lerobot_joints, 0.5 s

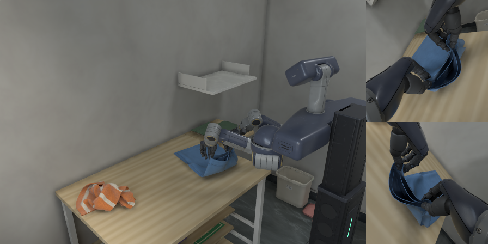R joints 22 54 -63 107 32 -90 34, 486 -16 938, 5 2 -100, 90 43 5, 0, tips 17 43 124, 23 56 127, 4 52 126, -12 47 121, -27 49 110. L joints -55 64 75 109 -29 -100 -68, 491 109 938, 4 -3 -100, -84 55 -5, 0, tips 16 -44 124, 22 -53 126, 7 -53 126, -12 -47 122, -28 -49 109. Torso joints 538. Base. Camera -519 1068 1735, 73 -56 -39, -62 -78 -3
{"right_j1.pos": 22.3, "right_j2.pos": 53.8, "right_j3.pos": -62.7, "right_j4.pos": 107.1, "right_j5.pos": 32.4, "right_j6.pos": -89.6, "right_j7.pos": 33.5, "right_grip.pos": 0, "right_thumb_x.pos": 17.5, "right_thumb_y.pos": 43.4, "right_thumb_z.pos": 123.7, "right_index_x.pos": 22.8, "right_index_y.pos": 56.1, "right_index_z.pos": 127.1, "right_middle_x.pos": 4.2, "right_middle_y.pos": 52.4, "right_middle_z.pos": 125.7, "right_ring_x.pos": -12.3, "right_ring_y.pos": 47.4, "right_ring_z.pos": 121.3, "right_little_x.pos": -27.1, "right_little_y.pos": 49.0, "right_little_z.pos": 109.5, "left_j1.pos": -55.5, "left_j2.pos": 64.2, "left_j3.pos": 74.6, "left_j4.pos": 109.2, "left_j5.pos": -29.2, "left_j6.pos": -100.1, "left_j7.pos": -67.9, "left_grip.pos": 0, "left_thumb_x.pos": 16.1, "left_thumb_y.pos": -43.8, "left_thumb_z.pos": 123.8, "left_index_x.pos": 21.5, "left_index_y.pos": -53.3, "left_index_z.pos": 126.4, "left_middle_x.pos": 7.2, "left_middle_y.pos": -52.6, "left_middle_z.pos": 125.6, "left_ring_x.pos": -12.4, "left_ring_y.pos": -47.2, "left_ring_z.pos": 121.7, "left_little_x.pos": -27.8, "left_little_y.pos": -49.0, "left_little_z.pos": 109.3, "t1.pos": 537.7, "forward.pos": 0.0, "left.pos": 0.0, "turn_left.pos": 0.0}

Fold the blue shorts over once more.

{"right_j1.pos": 18.0, "right_j2.pos": 63.9, "right_j3.pos": -55.3, "right_j4.pos": 93.8, "right_j5.pos": 40.0, "right_j6.pos": -87.9, "right_j7.pos": 27.5, "right_grip.pos": 0, "right_thumb_x.pos": 20.9, "right_thumb_y.pos": 81.7, "right_thumb_z.pos": 100.5, "right_index_x.pos": 18.4, "right_index_y.pos": 27.5, "right_index_z.pos": 113.9, "right_middle_x.pos": 5.3, "right_middle_y.pos": 39.4, "right_middle_z.pos": 118.7, "right_ring_x.pos": -12.2, "right_ring_y.pos": 47.1, "right_ring_z.pos": 121.2, "right_little_x.pos": -27.1, "right_little_y.pos": 49.5, "right_little_z.pos": 109.5, "left_j1.pos": -46.4, "left_j2.pos": 72.8, "left_j3.pos": 67.2, "left_j4.pos": 94.5, "left_j5.pos": -34.4, "left_j6.pos": -98.2, "left_j7.pos": -63.4, "left_grip.pos": 0, "left_thumb_x.pos": 21.2, "left_thumb_y.pos": -82.3, "left_thumb_z.pos": 99.6, "left_index_x.pos": 18.7, "left_index_y.pos": -27.4, "left_index_z.pos": 113.5, "left_middle_x.pos": 5.3, "left_middle_y.pos": -40.5, "left_middle_z.pos": 119.4, "left_ring_x.pos": -12.4, "left_ring_y.pos": -48.1, "left_ring_z.pos": 121.7, "left_little_x.pos": -27.8, "left_little_y.pos": -49.8, "left_little_z.pos": 109.3, "t1.pos": 537.1, "forward.pos": 0.1, "left.pos": 0.1, "turn_left.pos": 0.0}
